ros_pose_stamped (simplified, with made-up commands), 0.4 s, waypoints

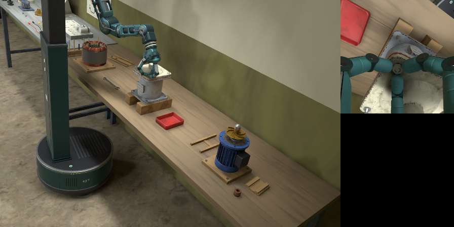R 284 -456 226, 0 0 -100, -18 98 0, 17, tips 0 -17 137, 15 8 136, -15 9 137. Base. Camera -478 -1921 986, 46 73 -51, 88 -46 13
pose: {position: {x: 0.2839, y: -0.4556, z: 0.2255}, orientation: {x: -0.088, y: 0.996, z: -0.001, w: 0.002}}
gripper: {position: 0.0175}
thumb: {thumb_x: 0.0000, thumb_y: -0.0169, thumb_z: 0.1368}
index: {index_x: 0.0147, index_y: 0.0085, index_z: 0.1364}
middle: {middle_x: -0.0150, middle_y: 0.0086, middle_z: 0.1368}
base: {forward: 0.0000, left: 0.0000, turn_left: 0.000}

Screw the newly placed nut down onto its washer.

pose: {position: {x: 0.2842, y: -0.4550, z: 0.2243}, orientation: {x: -0.087, y: 0.996, z: 0.000, w: 0.001}}
gripper: {position: 0.0075}
thumb: {thumb_x: 0.0000, thumb_y: -0.0119, thumb_z: 0.1368}
index: {index_x: 0.0107, index_y: 0.0065, index_z: 0.1364}
middle: {middle_x: -0.0099, middle_y: 0.0056, middle_z: 0.1368}
base: {forward: 0.0000, left: 0.0000, turn_left: -0.001}
